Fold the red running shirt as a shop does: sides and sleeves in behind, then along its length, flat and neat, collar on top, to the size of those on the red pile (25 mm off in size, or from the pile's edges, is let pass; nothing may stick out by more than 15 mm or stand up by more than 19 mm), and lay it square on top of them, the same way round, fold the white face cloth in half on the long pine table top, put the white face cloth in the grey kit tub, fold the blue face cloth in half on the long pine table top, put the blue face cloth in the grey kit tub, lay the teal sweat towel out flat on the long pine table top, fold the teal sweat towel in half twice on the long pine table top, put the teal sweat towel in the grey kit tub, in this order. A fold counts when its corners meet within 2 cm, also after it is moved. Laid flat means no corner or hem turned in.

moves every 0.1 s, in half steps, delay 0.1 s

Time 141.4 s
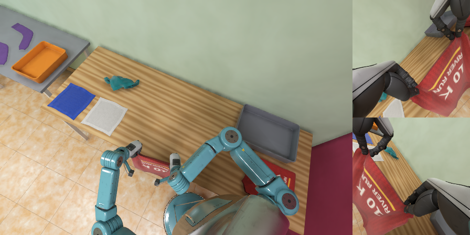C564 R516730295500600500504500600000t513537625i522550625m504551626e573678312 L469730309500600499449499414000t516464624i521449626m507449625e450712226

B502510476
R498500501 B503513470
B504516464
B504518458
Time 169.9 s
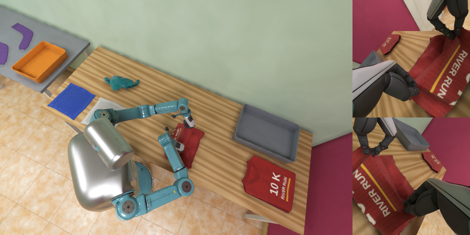C564 R525797334487599502598514483000t511538625i522548625m504552626e531753269 L545797378489599508422486561000t517464624i521449626m507450625e467770390

R486510504498500497500e500488512 L487510510497500495500
R481514507499500494500e497488518 L481514511496500493500
R476518510498500492500e492488526 L477520512496500493500
R472522512498500489500e491486531 L472524512493500492500
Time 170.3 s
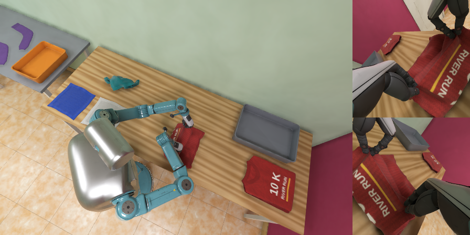C564 R522799335489599502598511483000t511538625i522548625m504552626e531752271 L542799379492599507421489561000t517464624i521449626m507450625e463773392

R472524512498500489500e490484534 L473524514492500491500
R474524511498500489500e489484535 L476524515492500491500
R477524509498500489500e487484533 L478524511493502492500
R481524507498500489500 L480524510493502492500
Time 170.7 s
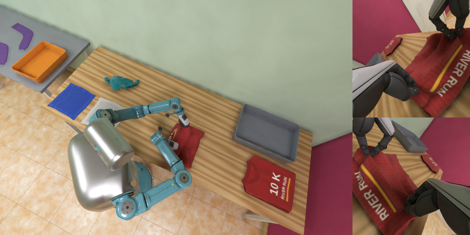C564 R517804337497600501598503482000t511538625i522548625m504552626e529749278 L537804382498600502421498561000t517464624i521449626m507450625e455780394

R484526508498500489500 L482526509493500492500
R484526508497500490500e479526522 L485526509492500491500
R484524508497500490500e476528519 L486526508494500490500
R484524505498500489500 L486524508495500491500
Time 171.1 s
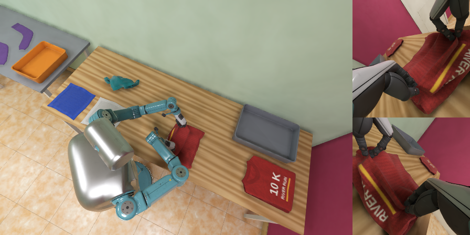C564 R514809339505600499598495482000t511538625i522548625m504552626e525750284 L533809383504600496421505562000t517464624i521449626m507450625e448784395

R488522503498500489500 L489520505494500494500
R492518502499500491500 L491518505494500494500
R495512503499500494500 L495514503497500495500
R496508500 L497510502
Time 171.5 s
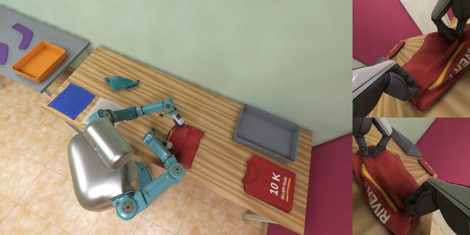C564 R512813340511599498598489482000t511538625i522548625m504552626e521754287 L531812384509599493422512561000t517464624i521449626m507450625e443787394

R497504499
hold
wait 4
Rt507525489i498486493m501494496 Lt501477490i499514493m498506496
R500500500t505505497i499505500m501508499 Lt499496497i500494500m498493499
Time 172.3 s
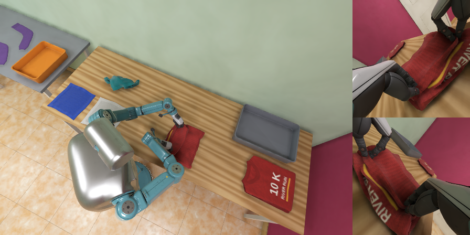C564 R511814340513599497598487483000t511538625i522548625m504552626e520755288 L531814384511599492422513561000t517464624i521449626m507450625e441788394

R500498500501500502500t504486500i500522501m500520500 L502498499t498514500i501482500m498481501
Rt504480500i501521501 L502498499501500502500t499519501i501479500m498477501
R503498501501500502500t502478500i500518499m500514500 L502498499t499520501i501480499m499482500
R501496502501500502500t501488500i500511499m500507500 L500496500502500503500t500509500i500490499
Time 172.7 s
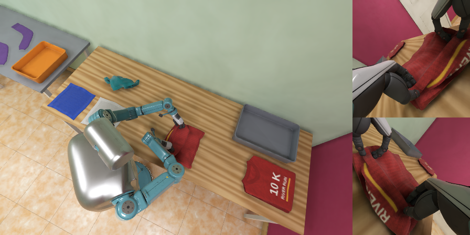C564 R511814340512599498598487482023t514529624i521565626m504568626e521754288 L531814384510599492422513561025t515473624i521434626m505433626e442788394

R500494500500500504500t501493500i500505500 Li500497500
R502494499t500498500i500502500 L500494500502500503500m500499500
R502494499499500503500t500501500 L502494499t500499500
R502490499500500504500 L503488498502500503500m500501500
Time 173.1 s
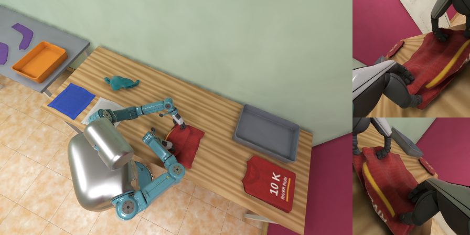C564 R511813340510599498598490482044t515516624i521575626m504575626e521754287 L531813384508599493422511561043t515482624i521424625m504424625e443787394

R503484498 L503484498502500503500
R506476499501500506500 L503476498505500504500
R505472497501500506500 L505472497505500504500
R505468497501500506500e515476491 L505468497503500505500
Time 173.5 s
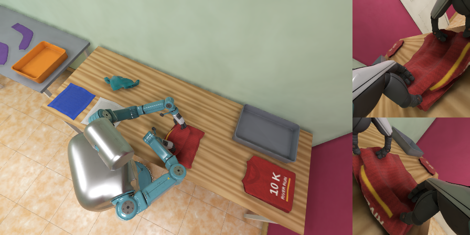C564 R512810340507600498598493482042t516518624i521575625m504575626e523752285 L532810384506600496421507561041t515481624i521425625m504425625e445785395

R508466498501500506500e516472492 L507464496503500505500
R508462498502500508500e515470491 L507462496504500507500
R508462498501500509500e515466491 L510462497506500506500
R505474497e509474495 L506474499
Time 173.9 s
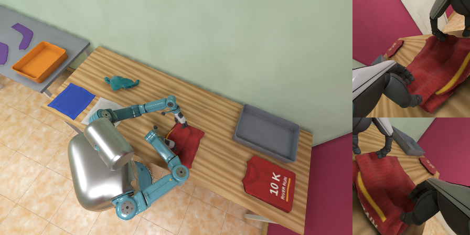C564 R513803339503600500598497482042t516518624i521575625m504575626e526747283 L532803384502600498421503561041t515481624i521425625m504425625e450782396

L502492499501500502500
hold
hold
hold
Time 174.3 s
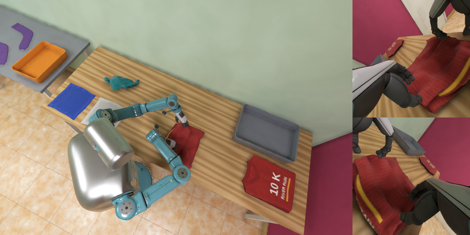C564 R513799339500600500598500482042t516518624i521575625m504575626e527744283 L533799383500600500421500561041t515481624i521425625m504425625e452780397

B501497502
B504490508
B507479516
B511468524
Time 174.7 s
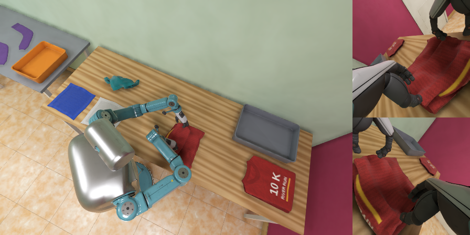C564 R514799339500600500599500483042t516518624i521575625m504575626e529744282 L533799383500600500420500561041t515481624i521425625m504425625e452780396

B514459532
B518451538
B520445543
L502500499 B522441546
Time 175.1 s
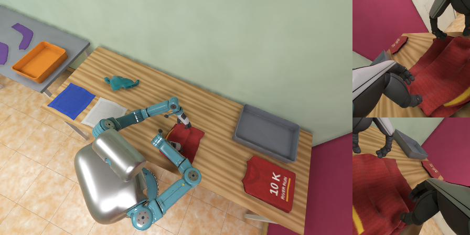C564 R522799334500600500600500492042t516518624i521575625m504575626e542744279 L537799380500600500415500553041t515481624i521425625m504425625e455780385

B523439548
B523439549
B522441547
B520445544
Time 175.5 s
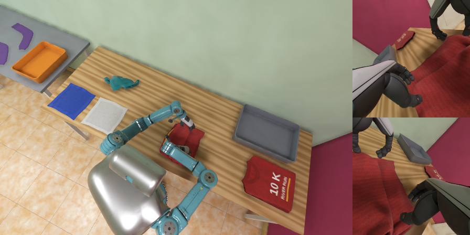C564 R537799328500600500600500509042t516518624i521575625m504575626e563744277 L545799376500600500408500539041t515481624i521425625m504425625e461780369

B518450539
B516458533
B512467527
B508476519
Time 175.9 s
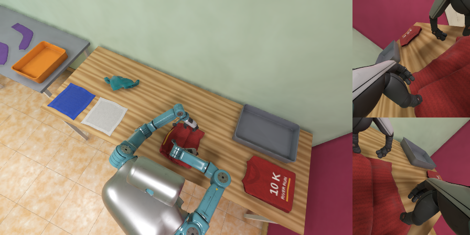C564 R548799325500600500598500520042t516518624i521575625m504575626e580744278 L550799374500600500404500528041t515481624i521425625m504425625e469780357

B504487510
hold
hold
R498500501500498500500 L500500500 B500500500
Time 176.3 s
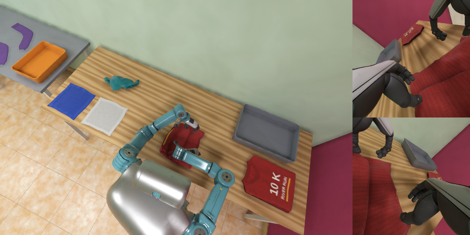C564 R551799325500600500597500523042t516518624i521575625m504575626e586744279 L552799373500600500403500525041t515481624i521425625m504425625e471780353

R502498499500496500500e504484500 L503498498
R505496497500490500500 L510498497
R504494495500486500500 L510498497
R504494495500480500500 L512496497500502500500
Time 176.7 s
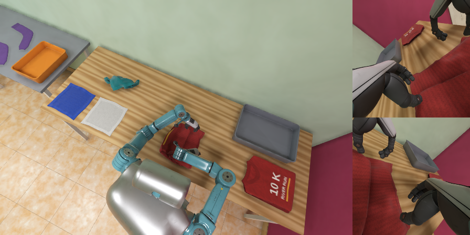C564 R551799324500600500596500528042t516518624i521575625m504575626e586742278 L552799373500600500403500525041t515481624i521425625m504425625e472779353

R506494494500474500500 L517494497
R508492493500470500500 L520494495500502500500
R508490493500466500500 L521496492500502500500
R506492491500468500500 L519496493500502500500
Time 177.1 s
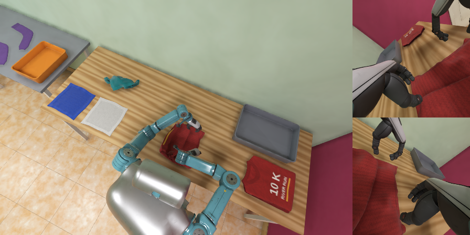C564 R552797323500600500589500546042t516518624i521575625m504575626e591739275 L556798372500600500404500527041t515481624i521425625m504425625e475778353

R506494494500474500500 L517498494500502500500
R504496495500476500500e520482483 L514498496
R504496495500476500500 L514498496
R504496495500476500500 L514496496500502500500
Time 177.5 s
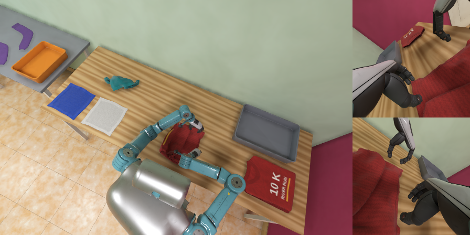C564 R553796322500600500579500561042t516518624i521575625m504575626e596736271 L559797371500600500404500528041t515481624i521425625m504425625e478777353

R504496495500476500500 L514498496
R504496495500478500500 L512498497
R502496496500478500500 L512500497
R502496496500476500500 L511498495500502500500
